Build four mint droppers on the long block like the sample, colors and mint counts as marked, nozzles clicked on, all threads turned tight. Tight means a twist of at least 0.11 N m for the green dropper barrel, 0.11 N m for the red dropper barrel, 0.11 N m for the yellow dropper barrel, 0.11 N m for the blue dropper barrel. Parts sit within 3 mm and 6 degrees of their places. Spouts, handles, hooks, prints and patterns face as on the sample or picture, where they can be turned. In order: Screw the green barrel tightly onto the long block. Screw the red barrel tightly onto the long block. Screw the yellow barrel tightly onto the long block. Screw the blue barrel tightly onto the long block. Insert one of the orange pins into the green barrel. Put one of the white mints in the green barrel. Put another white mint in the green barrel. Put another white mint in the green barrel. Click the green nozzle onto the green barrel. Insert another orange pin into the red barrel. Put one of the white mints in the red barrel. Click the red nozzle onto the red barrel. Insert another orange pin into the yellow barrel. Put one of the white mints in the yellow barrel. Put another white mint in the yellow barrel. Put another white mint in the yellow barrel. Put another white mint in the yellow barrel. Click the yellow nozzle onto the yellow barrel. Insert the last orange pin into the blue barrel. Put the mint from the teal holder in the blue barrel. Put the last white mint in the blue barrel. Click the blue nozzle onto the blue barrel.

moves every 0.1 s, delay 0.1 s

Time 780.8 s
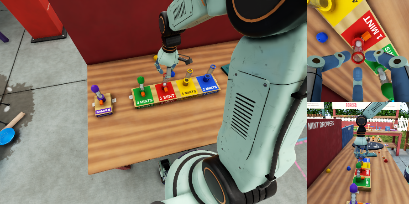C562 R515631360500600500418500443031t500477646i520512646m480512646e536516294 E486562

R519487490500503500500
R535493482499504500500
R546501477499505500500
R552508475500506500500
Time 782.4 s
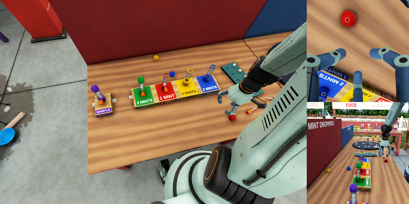C562 R591648323499600500404499471049t500468647i528516646m472516646e564512287 E486562

R521509490500502499500
R513505494
R506503497
hold
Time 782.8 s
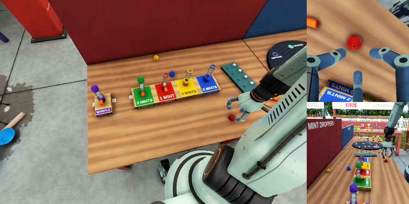C562 R601653318499600500403499474049t500468647i528516646m472516646e571514289 E486562

hold
hold
R503507500
R506515500
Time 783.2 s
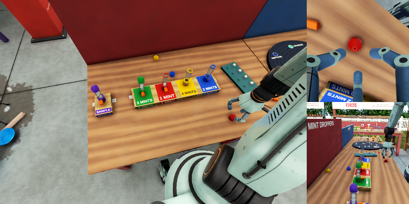C562 R602653318500600500403500474049t500468647i528516646m472516646e571514289 E486562

R506524500
R505530499500501499500
R503524499
R500515500t500507500i495498500m505497500
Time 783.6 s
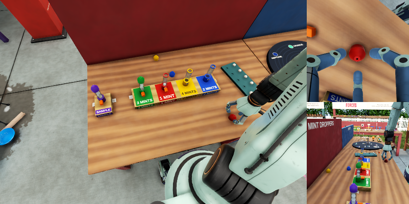C562 R604663317500600500403500475049t500468647i528516646m472516646e578520296 E486562

R499507500t500513500i490495500m510494500
Rt500512500i490495500m510494500
R500501500t500506500i495497500m504497500
Rt500506497i494496497m507496497
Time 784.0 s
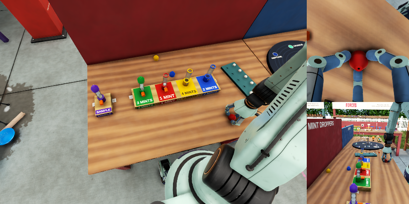C562 R604667317501600500403500475031t500478647i521512647m479512647e580523299 E486562

Rt500518491i479488488m522488488
Rt500527484i468481477m533481477
Rt500529482i465480473m536479472
Rt500529481i464480472m536478471
